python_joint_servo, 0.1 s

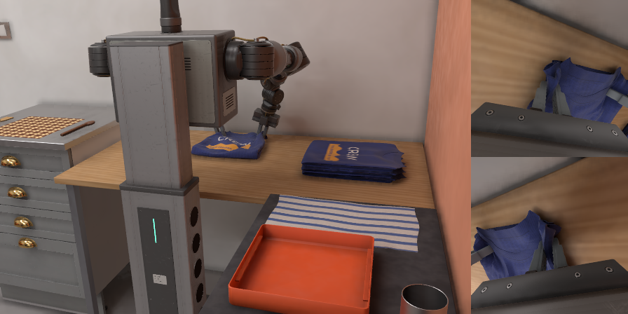R joints 86 9 -122 56 -42 21 -32, 658 -105 18, 7 30 -95, -1 -95 -30, 13. L joints 84 7 -119 53 -45 20 -34, 657 81 17, 7 -30 -95, 1 -95 30, 13. Torso joints 754. Base. Camera -1283 -642 628, 89 30 -33, 31 -95 -4
right.servo_j([1.493, 0.159, -2.133, 0.969, -0.742, 0.369, -0.564])
right.gripper.move(0.013)
left.servo_j([1.466, 0.116, -2.071, 0.922, -0.792, 0.341, -0.587])
left.gripper.move(0.013)
torso.move(0.754)
base.move(0.000, 0.000, 0.000)

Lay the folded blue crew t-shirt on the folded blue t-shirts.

right.servo_j([1.467, 0.201, -2.100, 0.973, -0.684, 0.399, -0.593])
right.gripper.move(0.007)
left.servo_j([1.442, 0.159, -2.037, 0.935, -0.739, 0.360, -0.608])
left.gripper.move(0.006)
